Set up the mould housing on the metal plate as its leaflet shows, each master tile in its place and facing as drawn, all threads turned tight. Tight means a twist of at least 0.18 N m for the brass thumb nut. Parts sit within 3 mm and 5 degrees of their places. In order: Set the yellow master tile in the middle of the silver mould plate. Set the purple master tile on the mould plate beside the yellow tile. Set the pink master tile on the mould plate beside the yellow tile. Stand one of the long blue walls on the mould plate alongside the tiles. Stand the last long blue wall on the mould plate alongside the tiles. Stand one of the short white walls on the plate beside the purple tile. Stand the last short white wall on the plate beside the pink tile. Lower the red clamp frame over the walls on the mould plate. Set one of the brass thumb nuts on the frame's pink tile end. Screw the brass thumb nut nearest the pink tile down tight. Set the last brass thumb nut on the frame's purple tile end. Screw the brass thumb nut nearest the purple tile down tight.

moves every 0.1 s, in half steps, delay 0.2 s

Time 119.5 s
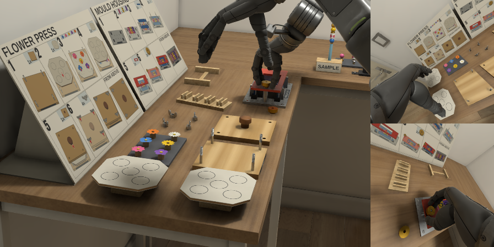C522 R558620635501600500426500567028t514525624i524568625m506569625r490543556l478541551e621546679 L525571516500600500597500474096t515512623i521394624m504394625r487393622l472396602e582559448

R501498501499396501500r500497504l500499503e584520549
R501498501499406501500r500498504l500500502
R501496501499418501500e544510519
R500496503499428501500l501500502
R500496503499434501500r500501502
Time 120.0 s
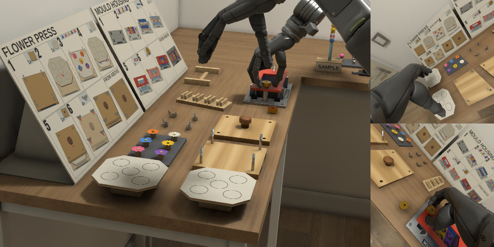C522 R559620635501600500402501482028t515525624i524569625m506569625r490539564l478539557e640551690 L524571516500600500597500474096t515512623i521394624m504394625r487393622l472396602e581560449

R500500503500432500500l501500502e504548516
R500498500501428501500e494568514 Le499500499
R501500501500426500500
R501498501500424500500
R503498500500412500500
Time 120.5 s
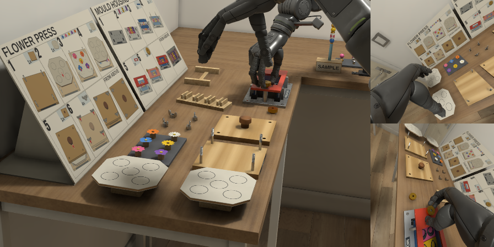C522 R558620635500600500431500428028t515525624i524569625m506569625r490540566l479539559e640562693 L524571516500600500597500474096t515512623i521394624m504394625r487393622l472396602e581560449

R501498499500400500500
R500498500500390500500
R500498500499380501500e407516451
R501498499500378500500
R500498497501378501500t500501500e407498431
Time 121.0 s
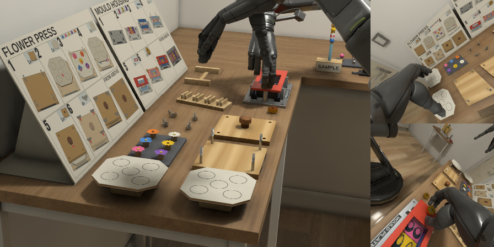C522 R558620635500600500516500401028t515525624i524569625m506569625r490540566l479539559e622568686 L524571516500600500597500474096t515512623i521394624m504394625r487393622l472396602e581560449

R501498499501414501500t500505500i500496500m501496500
R501498501503460500500
Rt500505500i500496500m500495500
R503498503t501500500i500496500m500495500
R501498501500502500500t501499500i499496500m500501500
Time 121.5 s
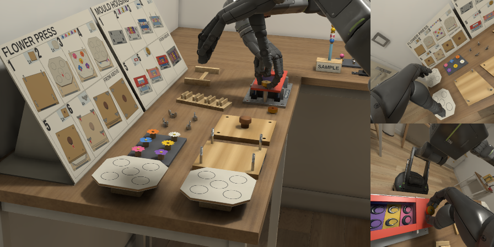C522 R558620635500600500570500429021t514529625i524565625m507565625r490540566l479539559e609568676 L524571516500600500597500474096t515512623i521394624m504394625r487393622l472396602e581560448

R501500501500504500500t501506499i499499500m500497499
R501500501500536500500t501515496i499496498m499494497r500501498l500500498
R501500501501584501500t501517495i499494498m499492497r500500497e558498547
R503498503501614501500t501515495r500500497l501500497
R504498501499620501500i499493498r500500497e596492560
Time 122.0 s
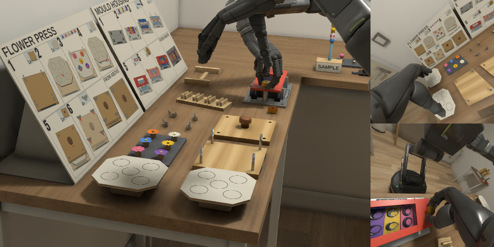C522 R558620635500600501546500411018t515531624i524564625m506564625r490541564l479539558e615568681 L524571516500600500597500474096t515512623i521394624m504394625r487393622l472396602e581560449

R504498501499620501500t501516495i498492498m500491497r500500497l501501498
R503498500499616501500t502518494i498491497m500490496r500500497l500500498e585478538
R503498500499604501500t502519494i498490497r500500497l500500498
R503498500499588501500l500500498e551468515 Le503494500
R503498500499578501500t501517495i499491498m500491497r500501497l500501498
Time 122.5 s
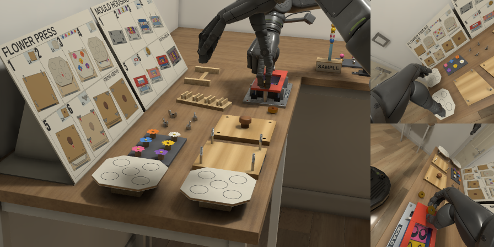C522 R559620635500600500447501415017t515531624i524564625m506564625r490540560l479540554e637564692 L525571516500600500597500474096t515512623i521394624m504394625r487393622l472396602e581560449

R501498499500574500500t501518494i499491497m500491496l500501498
R501498499500574500500t501513496i499493498m500493497
R501498499500574500500r500501499l500501499e496494499
R501498501500576500500
R501498501500582500500t502515495m500492497r500501499
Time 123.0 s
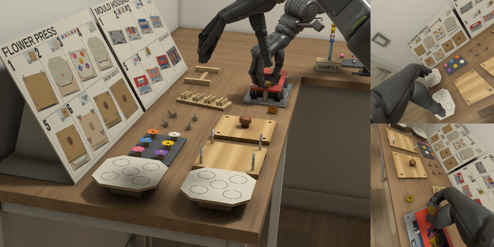C522 R559620635500600500405500468018t514531624i524564625m506564625r490541557l478541551e642558693 L524571516500600500597500474096t515512623i521394624m504394625r487393622l472396602e582560448

R500498500500590500500t502517495i498492498m500491497r499501499
R500498500500600500500t501514496i498493498m500492498
R500498500500610500500r500501499e407472448
R500498500500618500500t501514496m500493497
R500498500500622500500t501516495m500493497r500501500e400484427
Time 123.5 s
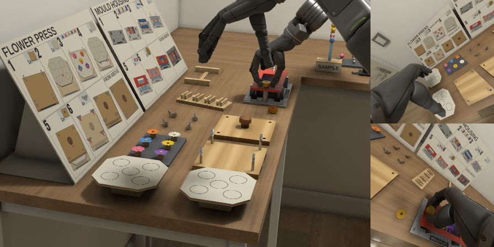C522 R559620635500600499413501549018t514531624i524564625m506564625r490542556l478542551e627554686 L524571516500600500597500474096t515512623i521394624m504394625r487393622l472396602e581560449

R501500501501622499500t501518494i499492497m499492496e410486423
R501498501501622499500t502520493i499491497m499491496e424466417
R501498501501606499500e447456420
R501496501500558500500
Rt502518494i498492498
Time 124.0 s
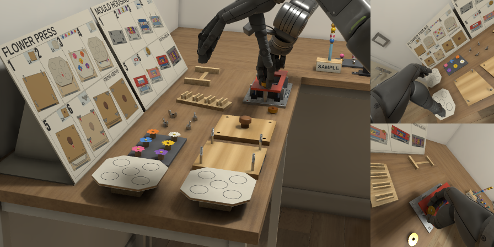C522 R558620634500600500501500600017t514531624i524563625m506564625r490543556l478542551e606547666 L524571516500600500597500474096t515512623i521394624m504394625r487393622l472396602e582559448

R503498503500502500500t502513496i499495498m500493497
hold
R503498503500500500500t502516495i499493498
Rt501510497i499496499m500496498
Rt500502500i500499500m500499500
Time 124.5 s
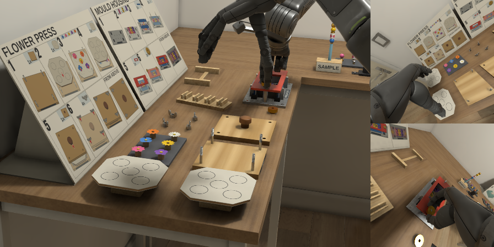C522 R558620634500600500509500600018t514531624i524563624m506564625r490543556l478542551e605546664 L524571516500600500597500474096t515512623i521394624m504394625r487393622l472396602e582559448

Rt500499500i500501500m500501500
R503498500500498500500t500499500i500502500m500502500
R503498500500480500500t500499500i500502500m500502500e506494503
R503498500500436500500t500498500i500503500m500503500
R503498503499396501500e555486550
R506498503499380501500t500497500r500499502l500499501
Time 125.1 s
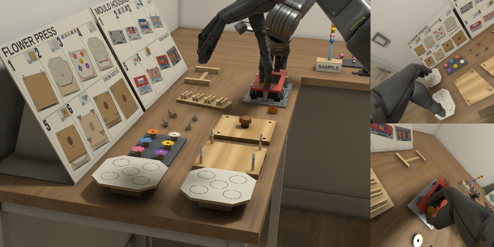C522 R558620634500600500489500599024t513528624i524566625m506567625r490543556l478542551e607545666 L524571516500600500597500474096t515512623i521394624m504394625r487393622l472396602e582559448

R504496501500378500500t501498500r500500504l500499503
R503498500500378500500i500501500m500501500r500498505e596520577
R501498501500384500500t501499500r500499503l501499506
R503498503499394501500r500497504e587520552
R503498503499404501500r500498504l501499504
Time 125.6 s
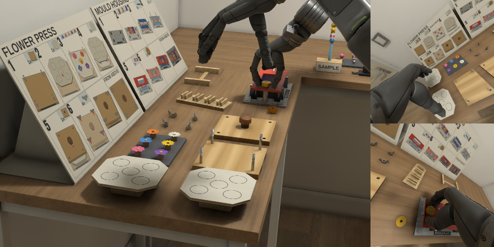C522 R559620635501600501407501537028t514525624i524568625m506569625r490541561l478540555e629547685 L524571516500600500597500474096t515512623i521394624m504394625r487393622l472396602e582559448

R501496501499416501500e548514523
R501498501499424501500r500500502
R499498501499430501500l500500501e520524514
R499498501499432501500r500501501e506548514
R499498501500430500500e497564514 Le497502500
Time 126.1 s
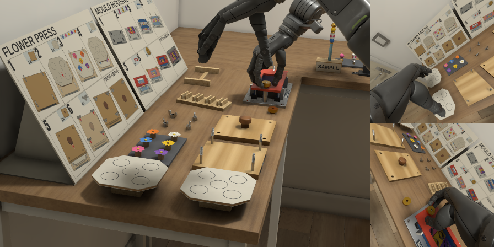C522 R559620635500600500407500462029t514525624i524569625m506569625r490539565l479539559e641552691 L524571516500600500597500474096t515512623i521394624m504394625r487393622l472396602e582559448

R503498503500426500500e486566508
R504498501500424500500
R503498500500416500500
R500496500501404501500
R500500500500392500500
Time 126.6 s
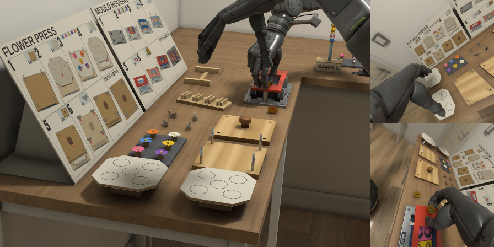C522 R559620635501600500452501412029t514525624i524569625m506569625r490540566l479539560e636565692 L524571516500600500597500474096t515512623i521394624m504394625r487393622l472396602e582560448

R500500497500382500500
R500498497500378500500e403508441
R501498499500378500500
R501496499500400500500t501505500i500497500m501496500e426496441
R501498499501448501500
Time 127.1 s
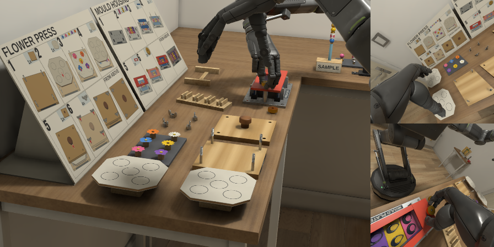C522 R558620635500600499551499414029t514525624i524569625m506569625r490540566l479539560e614569680 L524571516500600500597500474096t515512623i521394624m504394625r487393622l472396602e582559448

R501498501503484500500t500505500i500497500m500496500
Rt500499500i500497501m500496501
Rt500499500i500497501m500500501
Ri499495500m500501500
R501500501501524501500t500503499i499498499m500497499
